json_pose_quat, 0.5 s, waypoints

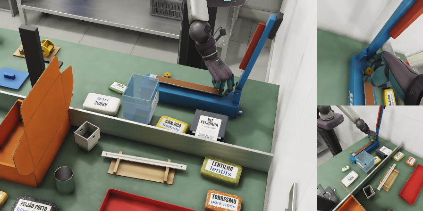R 622 27 923, 1 2 -100, 71 70 2, 30, tips 14 24 124, 24 69 125, 6 69 126, -10 40 64, -21 39 58. Base. Camera 1843 -239 2055, -70 2 -71, -1 100 4
{"arm": {"position": [0.622, 0.027, 0.923], "rotation": [0.001, -0.386, -0.922, -0.009], "gripper": 0.030, "thumb": [0.014, 0.024, 0.124], "index": [0.024, 0.069, 0.125], "middle": [0.006, 0.069, 0.126], "ring": [-0.010, 0.040, 0.064], "little": [-0.021, 0.039, 0.058]}, "base": [0.000, 0.000, 0.000]}

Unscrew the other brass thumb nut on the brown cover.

{"arm": {"position": [0.621, 0.025, 0.923], "rotation": [-0.003, -0.739, -0.674, -0.005], "thumb": [0.014, 0.023, 0.124], "middle": [0.006, 0.070, 0.126], "ring": [-0.010, 0.040, 0.066], "little": [-0.022, 0.039, 0.059]}, "base": [0.000, 0.000, -0.001]}
